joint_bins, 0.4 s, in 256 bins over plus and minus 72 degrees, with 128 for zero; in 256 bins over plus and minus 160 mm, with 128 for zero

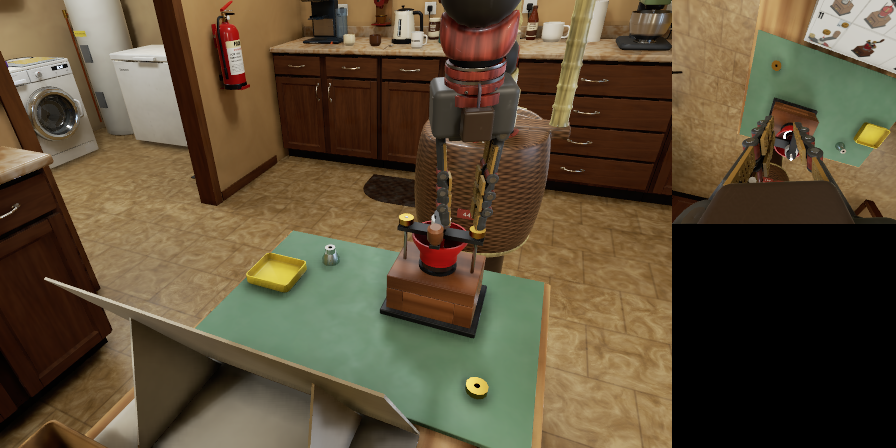R joints -2 36 13 61 1 78 -15, 728 30 1106, -14 0 -99, 29 -96 -5, 31. Torso joints 254. Camera 1267 78 1399, -79 -35 -51, -38 93 -5

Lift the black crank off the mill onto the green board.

133 117 133 141 128 124 148 59 128
